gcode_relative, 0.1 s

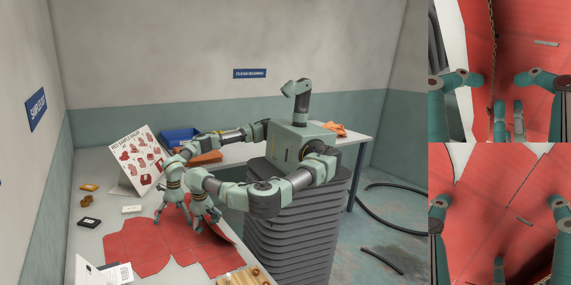R 581 -31 14, 0 0 -100, -98 -17 0, 142, tips 0 -83 146, 71 41 146, -72 40 146. L 479 90 35, -16 -13 -98, 68 70 -20, 46, tips 0 31 132, 27 -17 133, -27 -15 133. Base. Camera 719 945 701, -29 -90 -33, -95 30 2

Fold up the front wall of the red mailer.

T1 G91 G1 X0.7 Y0.1 Z4.7 A0.0 B0.0 C0.0 S133.8
T2 G91 G1 X-14.7 Y-2.9 Z12.6 A0.2 B-1.9 C0.5 S39.0
T2 M100 (index) -0.2 1.0 -0.2
